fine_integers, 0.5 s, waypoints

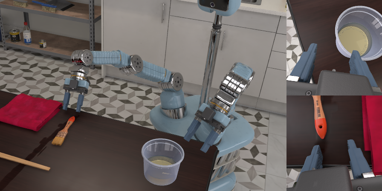R 739 4 812, 44 48 -76, 73 -68 0, 48. L 524 545 932, 66 11 -74, 17 -98 0, 61. Camera 1167 1183 1625, -48 -71 -51, -85 52 6
73900,384,81177,-24861,-10868,-9130,4786,52403,54467,93228,-28659,-2507,-11041,6101

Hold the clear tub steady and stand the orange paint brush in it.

75085,4561,82460,-24895,-8701,-11294,4786,52348,54463,93264,-28654,-2510,-11046,6101
